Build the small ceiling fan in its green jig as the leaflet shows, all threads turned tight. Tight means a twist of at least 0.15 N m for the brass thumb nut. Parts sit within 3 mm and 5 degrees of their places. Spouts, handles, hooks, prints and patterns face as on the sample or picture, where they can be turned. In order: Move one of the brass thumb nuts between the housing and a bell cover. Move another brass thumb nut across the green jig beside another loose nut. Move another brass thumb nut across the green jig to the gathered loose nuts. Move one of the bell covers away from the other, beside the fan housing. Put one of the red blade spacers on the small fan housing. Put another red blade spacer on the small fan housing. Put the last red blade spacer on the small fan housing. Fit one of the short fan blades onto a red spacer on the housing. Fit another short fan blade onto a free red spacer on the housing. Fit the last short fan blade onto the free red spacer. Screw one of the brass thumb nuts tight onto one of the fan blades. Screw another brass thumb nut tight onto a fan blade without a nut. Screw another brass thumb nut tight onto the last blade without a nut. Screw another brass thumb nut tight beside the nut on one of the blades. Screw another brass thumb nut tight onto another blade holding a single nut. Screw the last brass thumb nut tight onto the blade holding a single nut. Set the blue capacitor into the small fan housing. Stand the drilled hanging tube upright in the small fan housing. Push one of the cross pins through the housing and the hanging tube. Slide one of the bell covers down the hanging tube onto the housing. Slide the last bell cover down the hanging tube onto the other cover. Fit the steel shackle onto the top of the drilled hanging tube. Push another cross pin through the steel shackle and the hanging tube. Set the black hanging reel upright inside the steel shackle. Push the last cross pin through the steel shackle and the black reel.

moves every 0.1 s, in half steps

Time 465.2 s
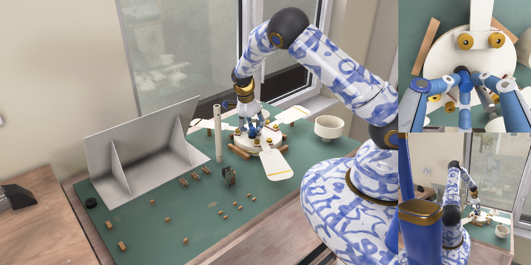C531 R540655506517597516579477556017t500484645i514509646m486509645e548545435

hold
Ri476487484
R500508500
hold
Rt500511495i483491491m516492492
R500506500t500503499i496498499m504498499
Rt500499500i501500500m499500500
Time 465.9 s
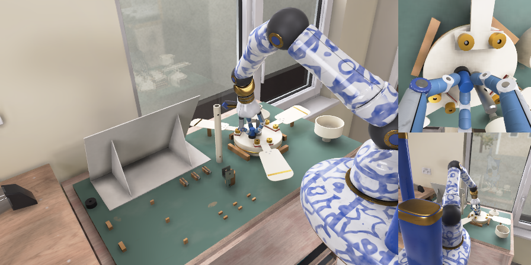C531 R540656506517597516579477556018t500484645i515510646m485509645e548545435

R500504500t500499500i501501500m499501500
Rt500498500i501501500m499501500
Rt500498500i501501500m499501500
Rt500498500
hold
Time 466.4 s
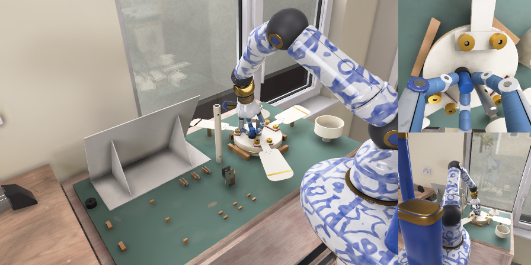C531 R540656506517597516579477556024t500481645i517511646m483511646e548545435

hold
R501484498t500499500i502500500m499500500
R500468500t500498501m498501501
R494454498499508504500t500497501i503500500m497501501
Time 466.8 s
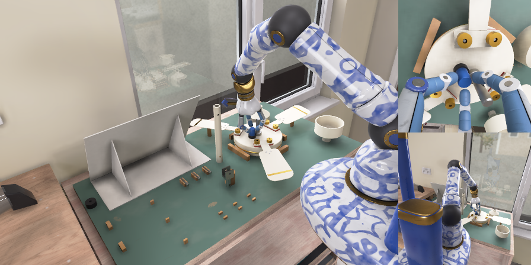C531 R540653506517597516579477556026t500480645i518511646m482511646e549544434

R489448496498516506500
R478434491499524508500
R466424487498530510500
R459416484498532510500
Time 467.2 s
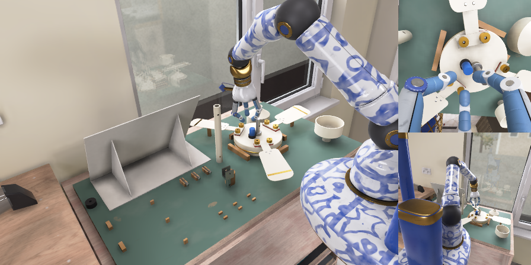C531 R535640504513598512589483543030t500477646i520511646m480512646e552538430

R455412484498532510500t500498500i501501500m499500500
R452412481496532509500
R450416479496530509500t500497500i502501500m498501500
R448422473496530509500
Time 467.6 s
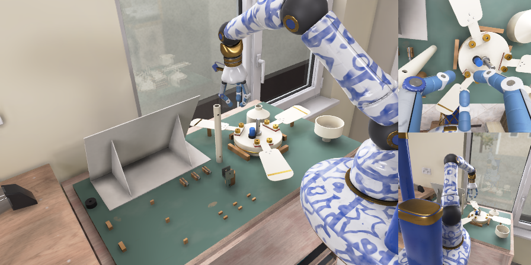C531 R525621500508599508597490521032t500475646i521512646m479512647e554534425

R446424468495532509500t500498500i502501500m498502500
R444436463495532509500m498501500
R444452461495528509500t500498500i502501500m498501500
R451468461495526507500
